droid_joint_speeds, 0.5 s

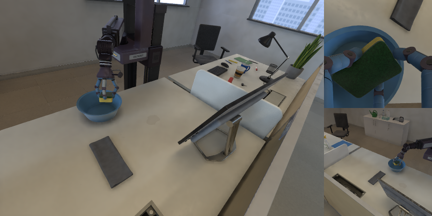R joints -53 17 21 1 -61 58, 406 479 154, 28 40 -88, 96 -14 24, 57, tips 0 -36 147, 30 17 146, -33 21 147. Torso joints 640. Camera 688 1125 653, -59 -51 -63, -73 67 14

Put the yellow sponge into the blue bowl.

[0.07, -0.008, -0.008, -0.01, 0.03, 0.03, 0.70, 0.000, 0.000, 0.000, 0.000, 0.000, 0.000, 0.000, 0.000, 0.000, 0.000]
